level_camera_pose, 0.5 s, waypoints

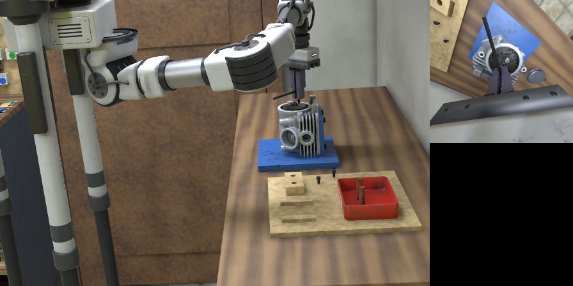R 173 487 1754, 0 100 0, -68 0 74, 4. Base. Camera 657, -3 32 95, 100 8 0
R543622689500600500432500574004 B500500500

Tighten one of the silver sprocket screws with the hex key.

R543623689500600500450500587000 B499500500
